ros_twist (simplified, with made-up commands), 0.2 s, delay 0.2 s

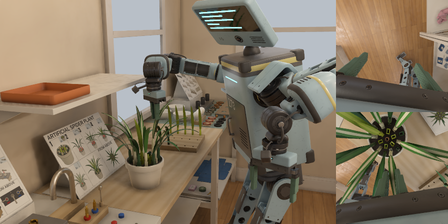R 430 -77 303, -4 -2 -100, 50 -87 0, 15. L 137 524 227, -1 2 -100, 63 -78 -2, 110. Base. Camera 517 1375 686, -9 -97 -24, -99 10 -2

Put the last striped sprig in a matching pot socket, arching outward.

right_twist: {linear: {x: 0.001, y: -0.004, z: -0.080}, angular: {x: 0.00, y: 0.00, z: 0.00}}
right_gripper: {position: 0.009}
left_twist: {linear: {x: 0.000, y: 0.000, z: 0.000}, angular: {x: 0.00, y: 0.00, z: 0.00}}
left_gripper: {position: 0.110}
cmd_vel: {linear: {x: 0.000, y: 0.000}, angular: {z: 0.00}}
